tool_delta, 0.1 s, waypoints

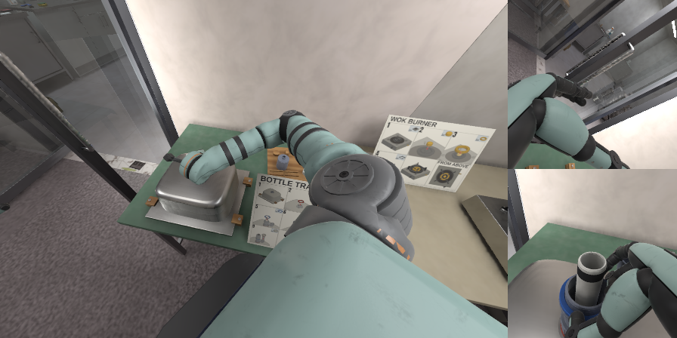R -214 496 421, -56 80 20, 35 2 94, 34, tips 14 8 93, 12 71 92, 5 38 53. L -436 276 136, 32 -10 94, 90 -27 -33, 81, tips 13 10 103, 18 -89 104, 3 -89 105. Base. Head -46 49. Camera 708, 3 78 63, 100 -4 0

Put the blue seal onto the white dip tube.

R501500498500500500503t500497502i500502502m500500500 L500500500 B500500501 E504498
